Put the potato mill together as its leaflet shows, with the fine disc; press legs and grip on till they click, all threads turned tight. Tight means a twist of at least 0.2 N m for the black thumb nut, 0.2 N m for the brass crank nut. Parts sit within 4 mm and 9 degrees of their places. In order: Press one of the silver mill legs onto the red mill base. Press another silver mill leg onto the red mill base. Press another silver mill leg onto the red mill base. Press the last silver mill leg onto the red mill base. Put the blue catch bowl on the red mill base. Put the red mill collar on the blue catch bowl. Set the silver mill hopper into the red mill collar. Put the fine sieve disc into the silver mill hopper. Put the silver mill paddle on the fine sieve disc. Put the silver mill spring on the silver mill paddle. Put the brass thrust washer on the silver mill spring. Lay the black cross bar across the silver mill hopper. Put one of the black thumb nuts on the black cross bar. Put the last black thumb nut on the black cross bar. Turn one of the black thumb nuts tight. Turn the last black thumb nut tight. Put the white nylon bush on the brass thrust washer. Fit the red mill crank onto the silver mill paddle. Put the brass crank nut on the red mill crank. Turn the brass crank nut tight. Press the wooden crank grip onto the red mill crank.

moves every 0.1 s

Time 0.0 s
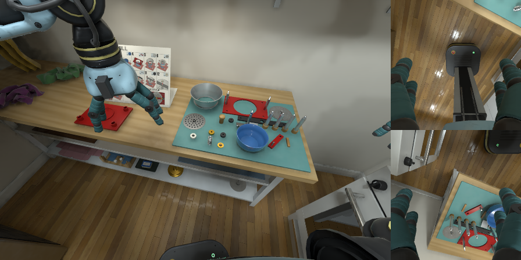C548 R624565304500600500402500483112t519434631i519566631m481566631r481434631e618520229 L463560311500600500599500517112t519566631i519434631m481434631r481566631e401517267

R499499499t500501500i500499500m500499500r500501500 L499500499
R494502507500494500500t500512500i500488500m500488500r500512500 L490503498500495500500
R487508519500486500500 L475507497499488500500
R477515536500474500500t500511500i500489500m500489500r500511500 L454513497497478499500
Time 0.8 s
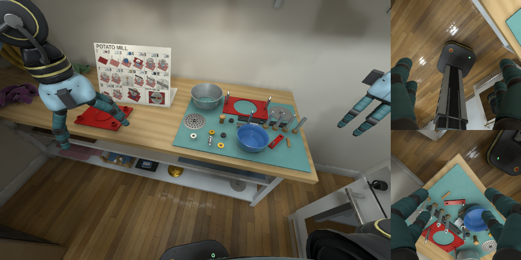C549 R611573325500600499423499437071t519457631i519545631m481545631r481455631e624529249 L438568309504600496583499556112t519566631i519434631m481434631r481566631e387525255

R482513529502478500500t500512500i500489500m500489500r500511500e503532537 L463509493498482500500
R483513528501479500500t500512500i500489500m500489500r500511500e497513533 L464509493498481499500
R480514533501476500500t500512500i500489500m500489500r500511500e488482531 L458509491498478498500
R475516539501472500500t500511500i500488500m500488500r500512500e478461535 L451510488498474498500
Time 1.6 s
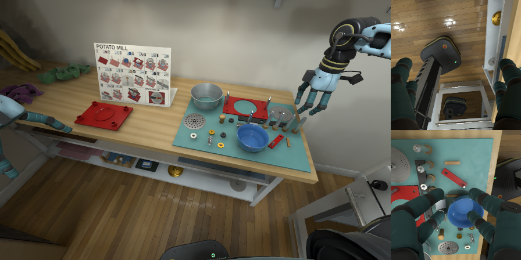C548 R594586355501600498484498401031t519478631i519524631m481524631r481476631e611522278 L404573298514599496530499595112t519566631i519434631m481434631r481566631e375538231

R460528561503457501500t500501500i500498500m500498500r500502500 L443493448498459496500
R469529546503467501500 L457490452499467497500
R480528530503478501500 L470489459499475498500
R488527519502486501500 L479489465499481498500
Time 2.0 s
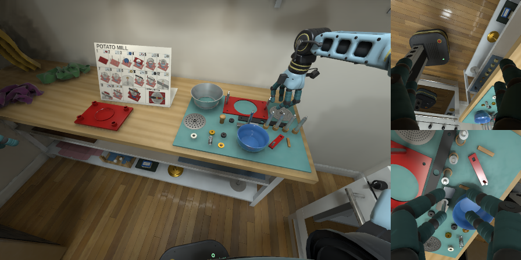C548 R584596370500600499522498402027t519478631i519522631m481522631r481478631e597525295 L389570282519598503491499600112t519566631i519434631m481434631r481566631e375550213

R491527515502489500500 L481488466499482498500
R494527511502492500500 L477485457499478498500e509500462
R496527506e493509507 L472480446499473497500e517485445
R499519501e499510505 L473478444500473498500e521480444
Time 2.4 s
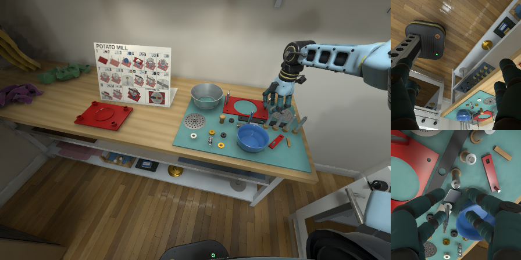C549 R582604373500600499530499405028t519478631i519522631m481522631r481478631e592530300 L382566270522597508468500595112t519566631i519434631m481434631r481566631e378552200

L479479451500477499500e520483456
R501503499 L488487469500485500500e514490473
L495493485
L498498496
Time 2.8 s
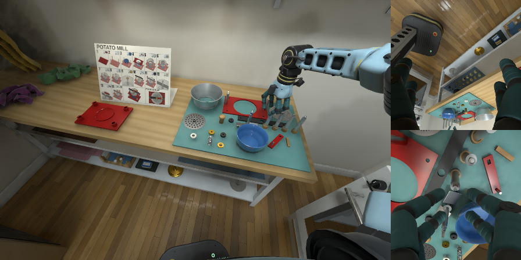C548 R582607374500600500530500405028t519478631i519522631m481522631r481478631e592532301 L376561258520597513448499586112t519566631i519434631m481434631r481566631e383548188

hold
hold
hold
hold
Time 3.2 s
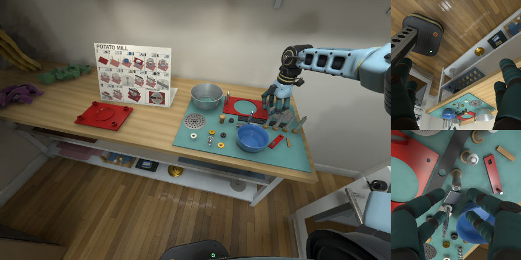C548 R582607374500600500530500405028t519478631i519522631m481522631r481478631e593532301 L376561257520597512448500586112t519566631i519434631m481434631r481566631e384548188

R501499498
R501499498 L501499499
L501499498
R501499498
hold
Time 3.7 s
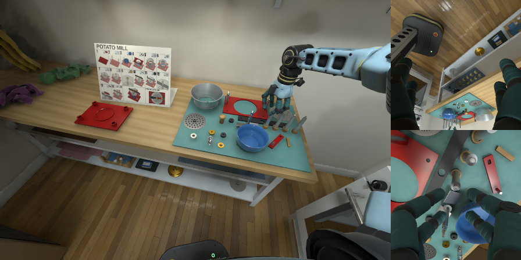C548 R582607374500600500530500405028t519478631i519522631m481522631r481478631e593531300 L376561257520597512448500586112t519566631i519434631m481434631r481566631e384548188

hold
hold
R501511500
R501522501
R501527501499500500500e488508509
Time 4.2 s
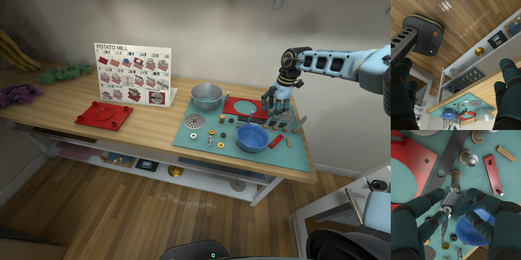C548 R582610374500600500530500405028t519478631i519522631m481522631r481478631e593533301 L376561257520597512448500586112t519566631i519434631m481434631r481566631e384548188

R501524501e485503508
R501514500500500500500
hold
hold
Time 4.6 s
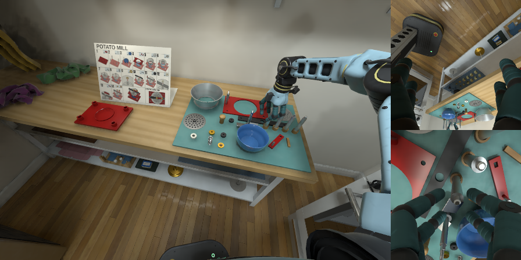C548 R582616374500600499530499405028t519478631i519522631m481522631r481478631e589534303 L376561257520597512448500586112t519566631i519434631m481434631r481566631e384548187

hold
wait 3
R500500499
hold
R500500500
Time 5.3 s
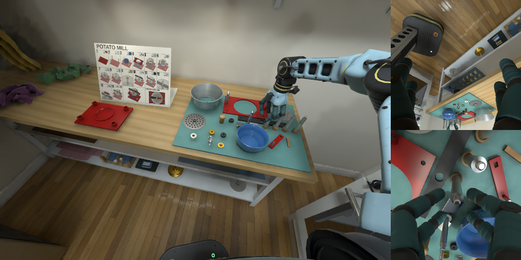C548 R582616374500600499530499405028t519478631i519522631m481522631r481478631e589534303 L376561257520597512448500586112t519566631i519434631m481434631r481566631e384548188

hold
hold
hold
R501499498500499500500t500505500i500494500m500494500r500506500
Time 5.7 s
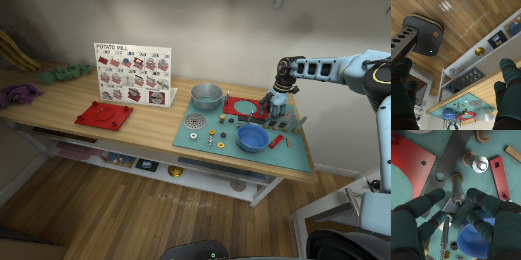C548 R582616375500600499530499405028t519478631i519522631m481522631r481478631e589534303 L376561257520597512448500586112t519566631i519434631m481434631r481566631e384548188

R501498497500498500500
R501498497500497500500t500506500
R501499498500496500500t500506500i500494500m500494500r500506500
R501500499500496500500t500506500i500494500m500494500r500506500
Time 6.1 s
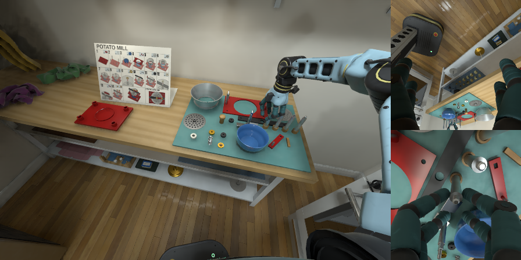C548 R582616374500600499534499406014t519485631i519516632m481515631r481485631e589533303 L376561257520597512448500586112t519566631i519434631m481434631r481566631e384548188

R501500499500497500500t500505500i500494500m500494500r500506500
R501500498500497500500t500506497i500490496m500491496r500509496
R501500498500497500500t500517491i500473485m500476486r500524486
R501500498500496500500t500524486i500463475m500468478r500532478
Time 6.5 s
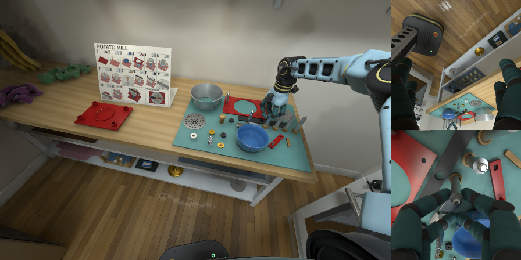C548 R582616374500600499537499407010t519488631i519513631m481505628r481495628e589533303 L376561257520597512448500586112t519566631i519434631m481434631r481566631e384548188

Rt500522488i500466478m500475483r500525483
R501498499501497501500t500524486i500463474m500473480r500527480
R500494499t500526485i500461472m500471478r500529478
R500481499t500526484i500460471m500470477r500530477
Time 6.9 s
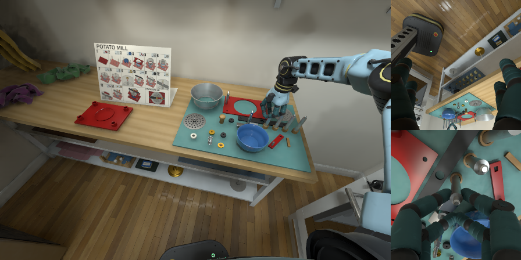C548 R582615374500600500540500408009t519488630i519513631m481505628r481495628e590533303 L376561257520597512448500586112t519566631i519434631m481434631r481566631e384548188

R500466499500500500500i500460470m500470476r500530476
R501451499
R500442499t500526484i500459469m500469476r500531476
R498436497t500527484i500459468m500469475r500531475
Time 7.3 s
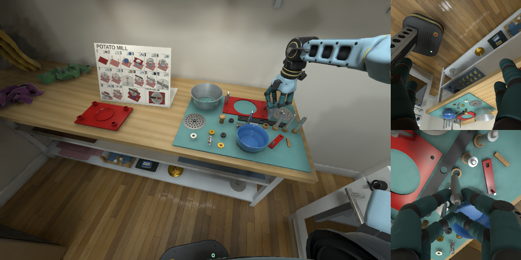C548 R582602374500600500540500408009t519488630i519513631m481505628r481495628e591527300 L376561257520597512448500586112t519566631i519434631m481434631r481566631e384548187

R494436492500498500500
R481447478499492500500t500527483i500458467m500468474r500532474
R466463463499485500500e515476475
R454478451499480500500e519481473
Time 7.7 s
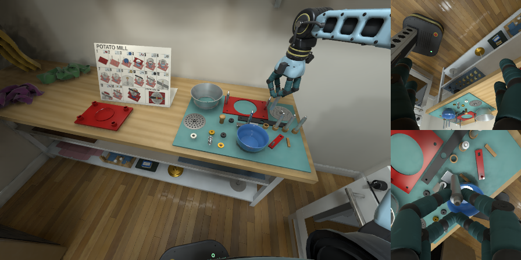C548 R575582366500600500550500413009t519489630i519513631m481505628r481495628e593517294 L376561257520597512448500586112t519566631i519434631m481434631r481566631e384548187

R448487446500478500500e518485474
R446492444499477500500e512486478
R446494445499478500500
R453496452499481500500
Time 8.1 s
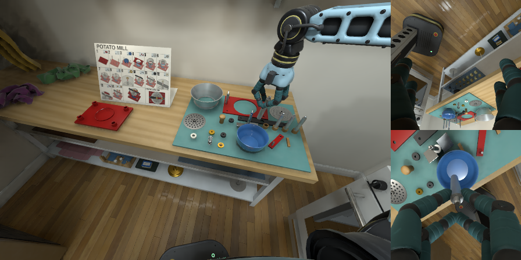C548 R556579348501600501571500429009t519489630i519513631m481505628r481495628e598512285 L376561257520597512448500586112t519566631i519434631m481434631r481566631e384548188

R464497461499485501500
R479498475498490501500
hold
R498500496
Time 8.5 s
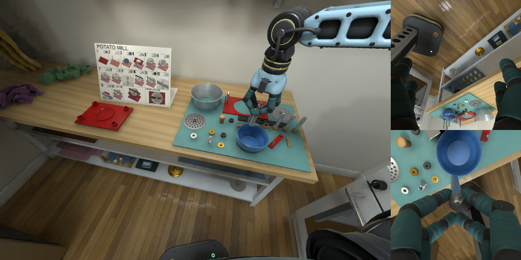C548 R549578340501600500578499438009t519489630i519513631m481505628r481495628e598509283 L376561257520597512448500586112t519566631i519434631m481434631r481566631e384548188

hold
hold
hold
R503499498
R508497499500502500500
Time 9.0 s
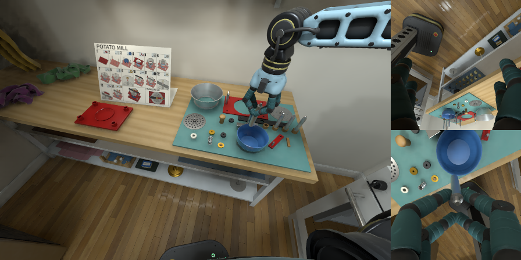C548 R549578340500600499578499438009t519489630i519513631m481505628r481495628e598509283 L376561257520597512448500586112t519566631i519434631m481434631r481566631e384548188

R516495499500504500500
R525492499500507500500e511499487
R534490497500509500500e514499482
R541488495501512500500t500526484i500458466e516498477
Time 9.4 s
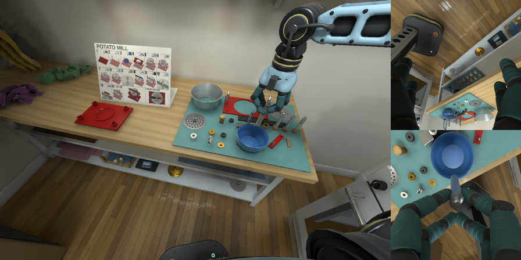C548 R556576340500600499574500432009t519489630i519513631m481505628r481495628e602510279 L376561257521597512448500586112t519566631i519434631m481434631r481566631e384548188

R546488491500514500500e518500474
R550490487500515499500e519501471
R551493483500516499500e520504469
R550498478500517499500e522508466
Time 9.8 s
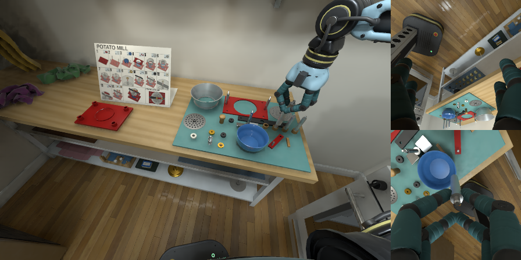C548 R572573336499600500561500421009t519488630i519513631m481505628r481495628e609511269 L376561257521597512448500586112t519566631i519434631m481434631r481566631e384548188

R546505473499517499500e525517466
R535514470499515499500e529532470
R519521471499511499500e531551482
R504522477499506499500e528565496 L501500499500500500500
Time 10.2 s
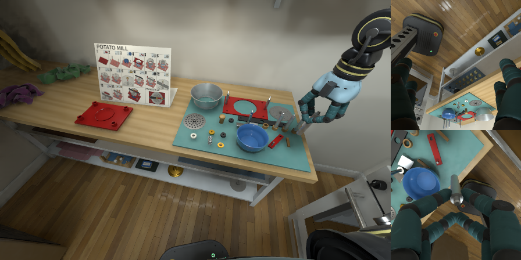C548 R585575329499600500547501412009t519488630i519513631m481505628r481495628e619521259 L376561257521597512448500586112t519566631i519434631m481434631r481566631e383548188

R494519484e521576510
R493513490e512573516 L500500500
R493508494
R492506495500499499500
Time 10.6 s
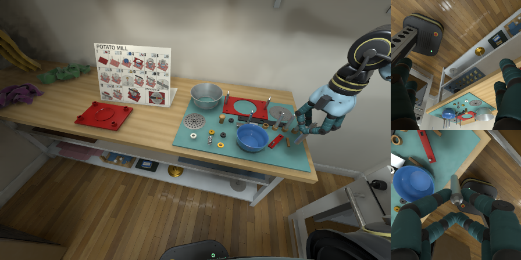C548 R583582324499600500544500410009t519488630i519513631m481505628r481495628e625544262 L376561257521597512448500586112t519566631i519434631m481434631r481566631e383548188

R488507494500498499500e498535514
R482509492500496499500
R474510493500494500500e495529519
R469511493499491500500e495506516
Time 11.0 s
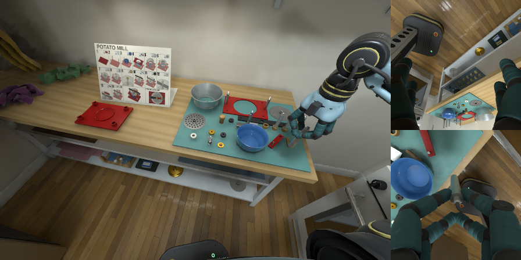C548 R578585322500600500547500412009t519488630i519513631m481505628r481495628e624554266 L376561257521597512448500586112t519566631i519434631m481434631r481566631e383548188

R464508493499489500500
R461506492500487500500e491505523
R460504492500486500500e491496524
R461501492500485501500
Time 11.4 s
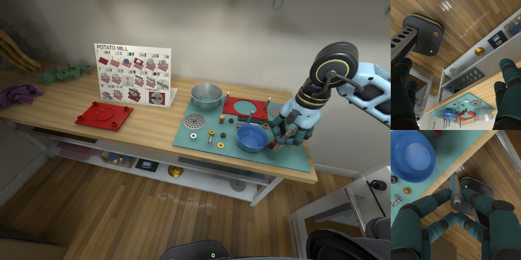C548 R565588319501600499559499419009t519488630i519513631m481505628r481495628e621555273 L376561257521597512448500586112t519566631i519434631m481434631r481566631e384548188

R464499491500485501500e491486521
R468498490500485501500t500526485i500458465
R473497491500485501500
R478496491500486501500
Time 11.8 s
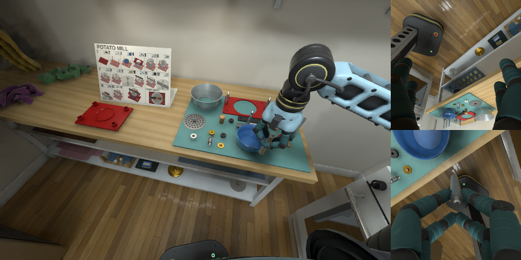C548 R554588317501600499571499430009t519488630i519513631m481505628r481495628e617553281 L376562257521597512448500586112t519566631i519434631m481434631r481566631e384548188

R483496492500488501500
R489496493500490500500
R493496494500492500500
R496496495500493500500e504449489 Le499500500
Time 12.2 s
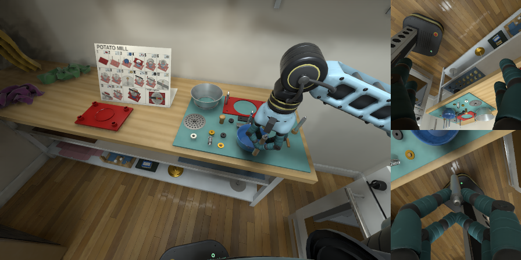C548 R548587314501600499581499441009t519488630i519513631m481505628r481495628e614553284 L376562257521597512448500586112t519566631i519434631m481434631r481566631e384548188

R498497496500495501500e504445487
R502497497500497501500
R504497498
hold
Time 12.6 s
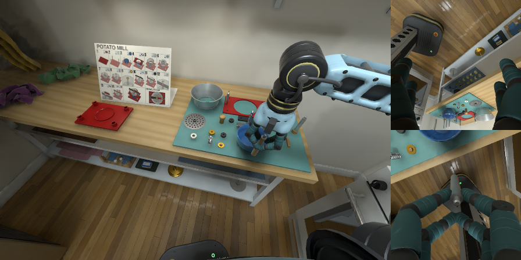C548 R547585313501600499584499446009t519488630i519513631m481505628r481495628e616539281 L376561257521597512448500586112t519566631i519434631m481434631r481566631e384548188

hold
hold
hold
hold
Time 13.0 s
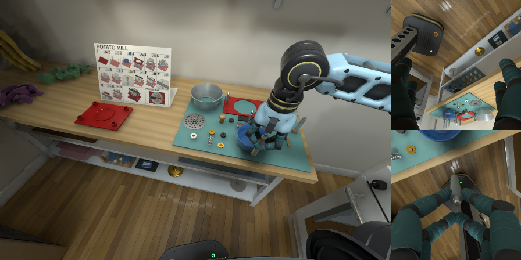C548 R547585313501600499584499446009t519488630i519513631m481505628r481495628e616539281 L376561257521597512448500586112t519566631i519434631m481434631r481566631e384548188

R498500498
R487502498500497500500
R472505499500494500500
R452509499500490499500e466484537
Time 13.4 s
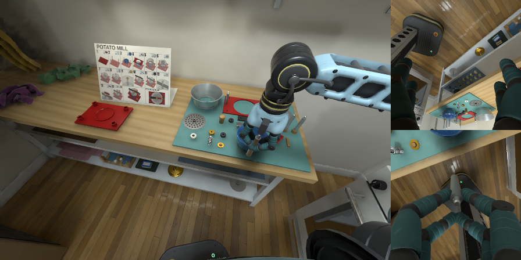C548 R541586313501600499586499450009t519488630i519513631m481505628r481495628e613538284 L376561257521597512448500586112t519566631i519434631m481434631r481566631e383548188

R437513499500488499500e452483546
R428515497500486499500e441484548
R425515497500485500500e434490545
R425515496501485501500e430493538
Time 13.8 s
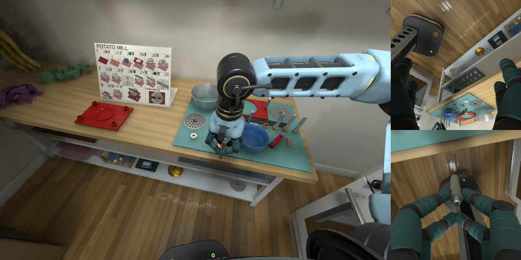C548 R517591313504600499593496464009t519488630i519513631m481505628r481495628e594532300 L376561257521597512448500586112t519566631i519434631m481434631r481566631e384548188

R425515497501485501500
R425515497501485501500
R425515497500485501500i501458464
R424516497500485501500
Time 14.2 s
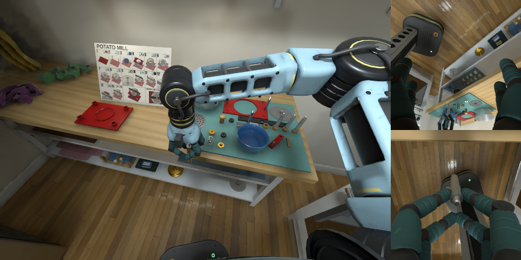C548 R495596312505600499598495480009t519488630i519513631m481505628r481495628e568532310 L376561257520597512448500586112t519566631i519434631m481434631r481566631e384548188

R425516497501485501500 L502499499
R425515497501485501500
R428514497501486501500
R440512497501488501500
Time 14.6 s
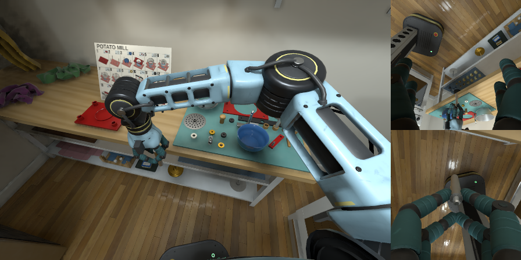C548 R466602311506600499600494499009t519488630i519513631m481505628r481495628e542537309 L377561257521597512448500586112t519566631i519434631m481434631r481566631e384548188

R455509497501491501500
R474505498501494502500
hold
R498500500
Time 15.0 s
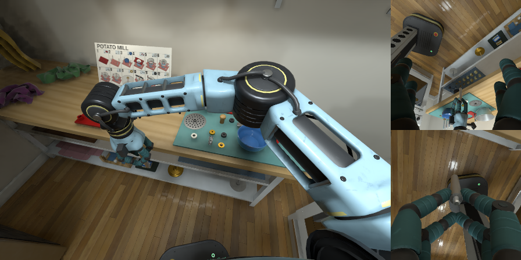C548 R457604311505600500600495506009t519488630i519513631m481505628r481495628e530540306 L377561257521597512448500586112t519566631i519434631m481434631r481566631e385548188

hold
hold
hold
B503505498
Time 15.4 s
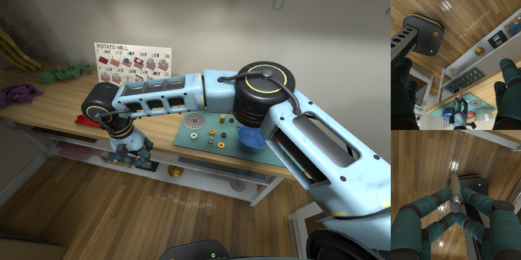C548 R456604311504600500600496506009t519488630i519513631m481505628r481495628e530540306 L377561257521597512449500586112t519566631i519434631m481434631r481566631e384548188

B508513495
B514523490
B519531487
B524539484
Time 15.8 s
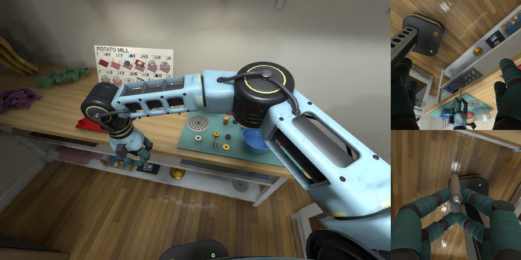C548 R456604311504600501600496506009t519488630i519513631m481505628r481495628e531541305 L376561257521597512448500586112t519566631i519434631m481434631r481566631e386548187

B528546481
B531551478
B533554477
B534556477
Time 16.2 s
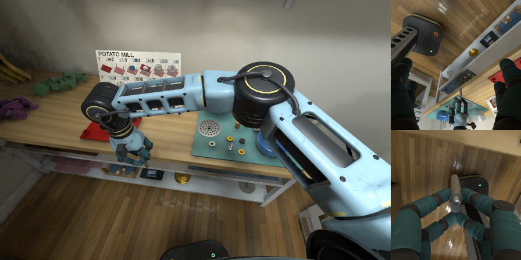C548 R456604311504600500600496506009t519488630i519513631m481505628r481495628e530541306 L377561257521597512448500586112t519566631i519434631m481434631r481566631e384548188

B535557477
B534555477
B532552478
B528547480
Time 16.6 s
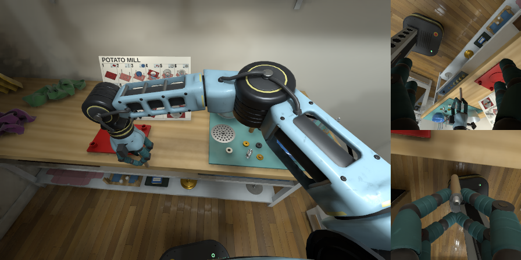C548 R457604311505600500600495506009t519488630i519513631m481505628r481495628e533540305 L377561257521597512449500586112t519566631i519434631m481434631r481566631e388548186

B525541483
B520533486
B515525489
Rt499526486i501458464 B510516493
